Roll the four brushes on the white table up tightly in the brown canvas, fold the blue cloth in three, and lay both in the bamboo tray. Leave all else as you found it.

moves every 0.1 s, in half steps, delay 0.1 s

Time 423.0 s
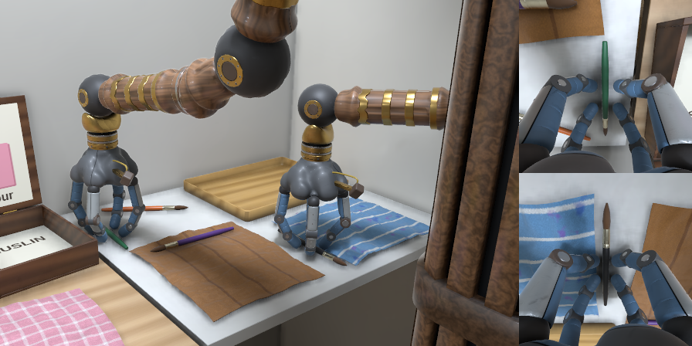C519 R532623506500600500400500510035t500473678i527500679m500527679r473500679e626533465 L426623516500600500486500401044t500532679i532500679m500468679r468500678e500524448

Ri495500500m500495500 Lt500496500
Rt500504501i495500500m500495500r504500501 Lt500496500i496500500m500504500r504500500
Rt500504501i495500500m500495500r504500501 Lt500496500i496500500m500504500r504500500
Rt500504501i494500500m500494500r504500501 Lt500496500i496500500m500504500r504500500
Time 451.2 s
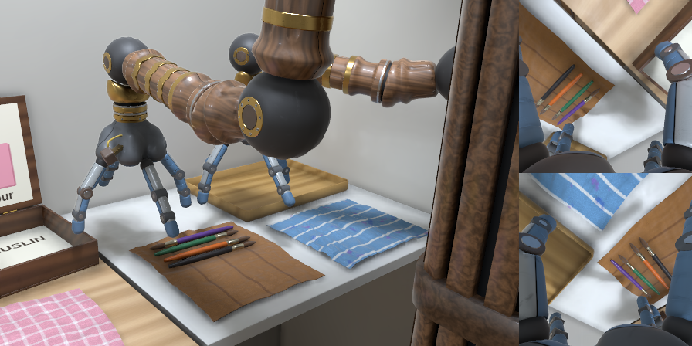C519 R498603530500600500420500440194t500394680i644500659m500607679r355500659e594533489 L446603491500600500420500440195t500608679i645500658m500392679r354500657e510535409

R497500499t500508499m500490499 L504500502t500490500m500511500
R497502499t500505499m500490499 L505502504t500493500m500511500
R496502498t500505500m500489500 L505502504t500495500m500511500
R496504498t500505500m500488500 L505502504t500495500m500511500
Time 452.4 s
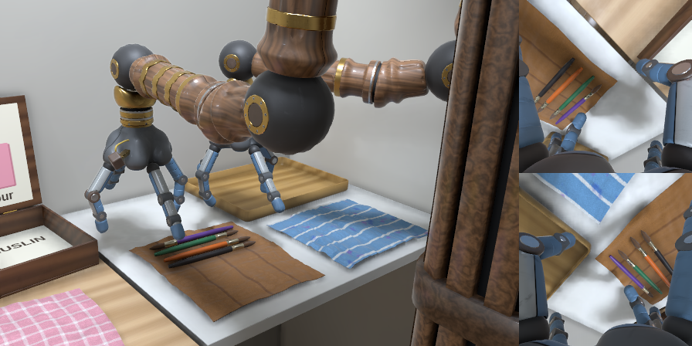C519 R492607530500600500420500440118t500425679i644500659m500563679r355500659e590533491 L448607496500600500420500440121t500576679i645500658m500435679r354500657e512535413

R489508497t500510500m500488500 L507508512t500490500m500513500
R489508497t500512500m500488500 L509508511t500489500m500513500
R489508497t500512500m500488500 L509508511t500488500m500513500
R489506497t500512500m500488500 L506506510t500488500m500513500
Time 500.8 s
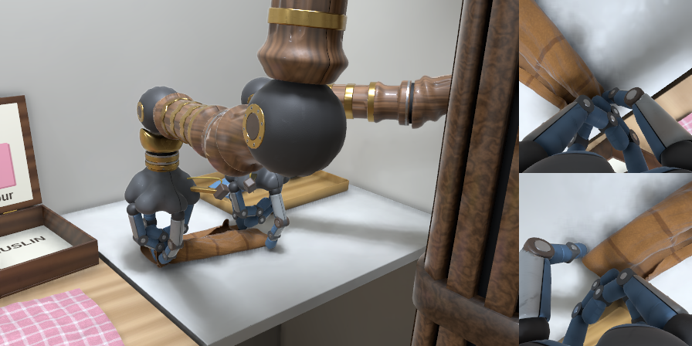C519 R503622515498600502441497580074t500447679i475500612m500541680r516500648e603535482 L460622484498600503559503419001t500504674i475500613m500484680r516500648e512534392

Rt500508503m500494501 Lm500512494
Rt500508503m500494501
Rt500508503m500494501 Lt500499499m500512494
Rt500508502m500494500
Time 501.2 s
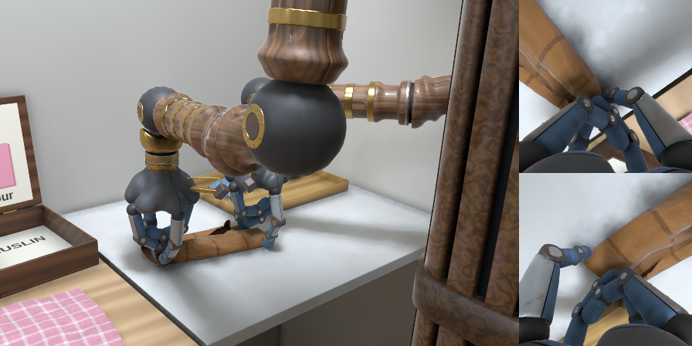C519 R503622515498600502441497580060t500455684i475500612m500534681r516500648e603535482 L460622484498600503559503419000t500505675i475500613m500485680r516500648e512534392

R501504502t500507502m500494500
Rt500505502m500494500
Rt500513499m500494500
Rt500521494m500493499
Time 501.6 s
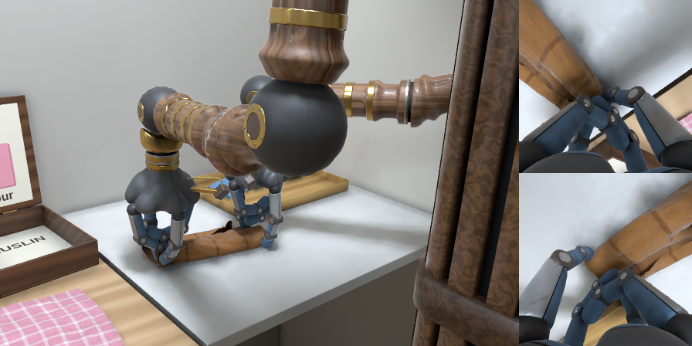C519 R503621515499600501440498580050t500459688i475500612m500528682r516500648e602535483 L460622483498600503559503419000t500506675i475500613m500486680r516500648e512534392

Rm500491498
Rt500512496m500491498
Rt500476506m500490497 Lt500497499
Rt500489501m500490496
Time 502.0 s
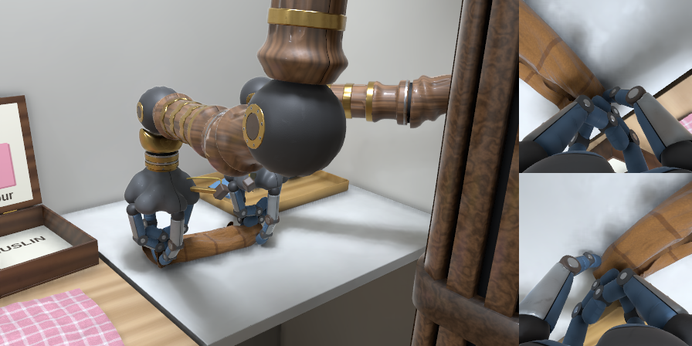C519 R503622515498600502441497580025t500477683i475500612m500522681r516500648e602535482 L460622484498600503559503419001t500507675i475500613m500486680r516500648e512535392

Rt500488501m500489495
Rt500507497m500490496
Rt500523492m500490496
hold
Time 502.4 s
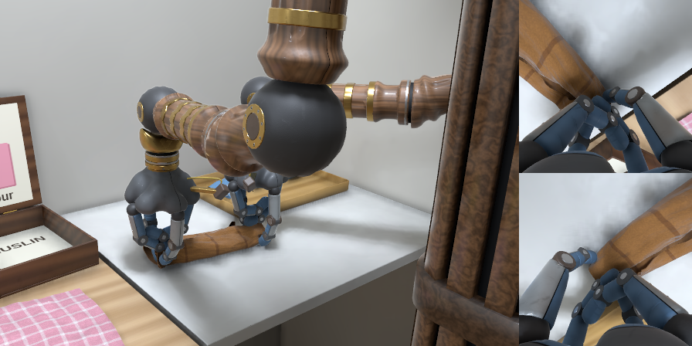C519 R503622515498600502441497580024t500468684i475500612m500511677r516500648e602535482 L460622483498600503559503419001t500506676i475500613m500486680r516500648e512534392

Rm499490495
Rt500512494m498488493
Rm497487492
Rm496487492
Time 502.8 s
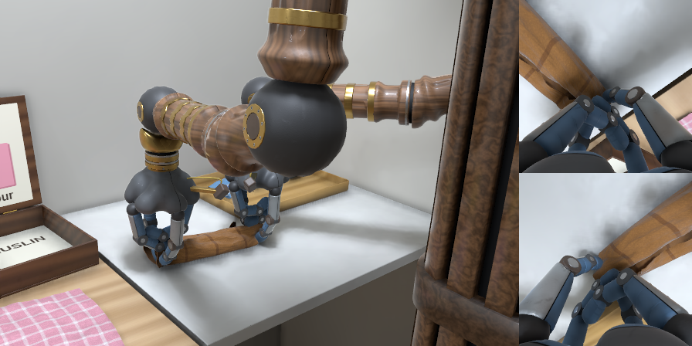C519 R503622515498600502441497580009t500481681i475500612m501510678r516500648e603535482 L460622483498600503559503419001t500507676i475500613m500486680r516500648e512534392

Rm496487492
hold
hold
R502488499 L503486501
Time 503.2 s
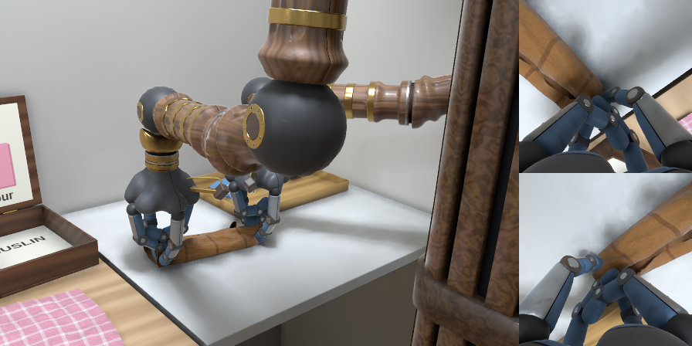C519 R503622515498600502441497580008t500482680i475500612m499510677r516500648e603535482 L460622483498600503559503419001t500507676i475500613m500486680r516500648e512534392

R502474499m499487492 L503472501
R502464499m501487493 L502464499
R502462499m502492496 L502462496
R502462499m502494497 L502462499
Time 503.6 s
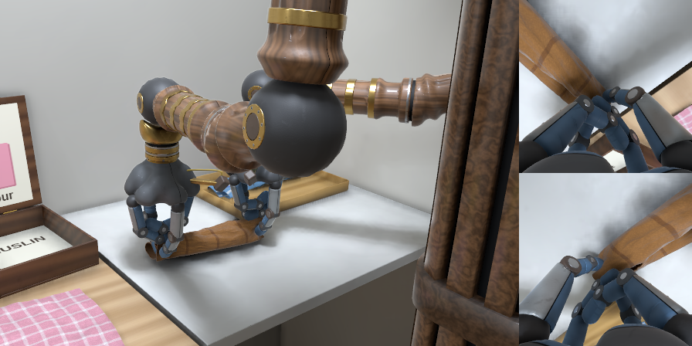C519 R503617515498600502441497580006t500483680i475500612m498509677r516500648e603535482 L460617484498600503559503419001t500507676i475500613m500486680r516500648e512534391

R502468499 L503468501
R502482499 L503480501
Rm501493496
hold
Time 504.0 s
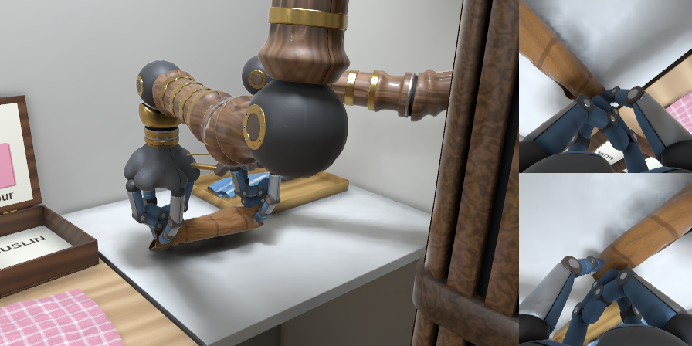C519 R503611515497600502441497580006t500484679i475500612m499510678r516500648e604535481 L460611483498600503559504419001t500507676i475500613m499486680r516500648e512534391

hold
hold
hold
hold
hold
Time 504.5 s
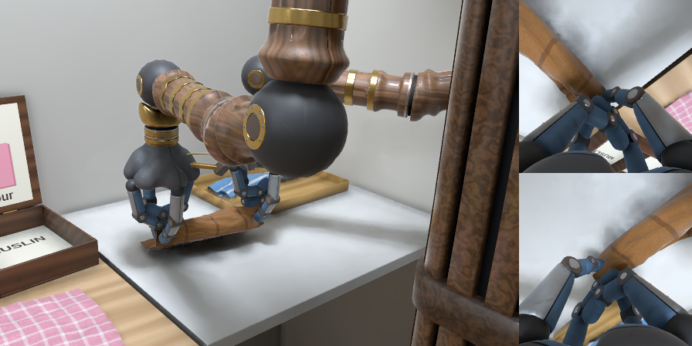C519 R503611515498600502441497580006t500485679i475500612m499510678r516500648e604535481 L460611484498600503559503419001t500507676i475500613m499486680r516500648e512534391

hold
R511484507 L509484507
R519466517 L518468515
R530450527 L530450527
R539440535 L539440535
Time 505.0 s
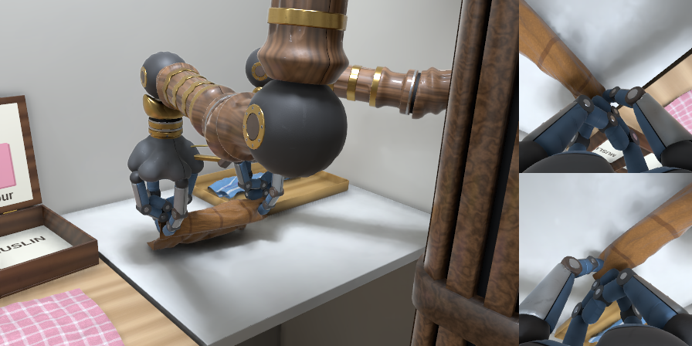C519 R505606518497600502441497580006t500485679i475500612m499510678r516500648e605535481 L462606486498600503559504419001t500507676i475500613m499486680r516500648e512534391

R551444547 L550444545
R558458556502500499500 L559456553
R562476563502498499500 L568472560500498500500
R566490566502496499500 L571488562501496502500
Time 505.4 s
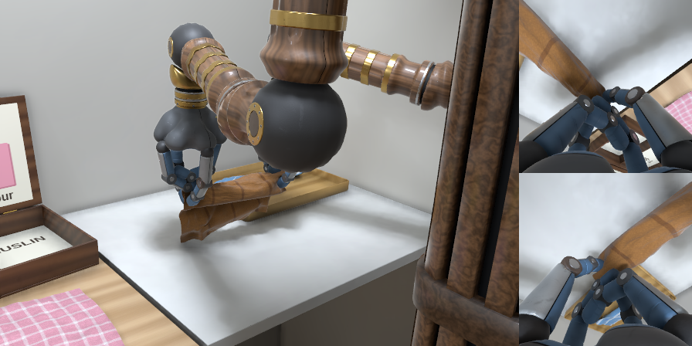C519 R516596529497600503440496580006t500485679i475500612m499510678r516500648e609535478 L473596496498600503559504419001t500507676i475500613m499486680r516500648e513535397

R567496567 L572496564503496501500
R570498568503498501500 L571500562502496499500
R570502568503498501500 L572500564502496499500
R570502568503498501500 L572500564503498501500
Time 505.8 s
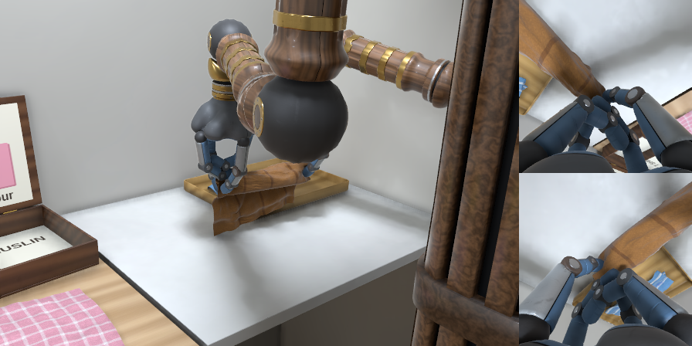C519 R531595544496600503438495579006t500485679i475500612m499510678r516500648e613535476 L489595511497600503562505421001t500507676i475500613m500486680r516500648e514535406

R568500569502496499500 L571500562503498501500
R567500567502496499500 L571500562503498501500
R567500567503498501500 L571500562503496501500
R563502568504498500500 L567500563
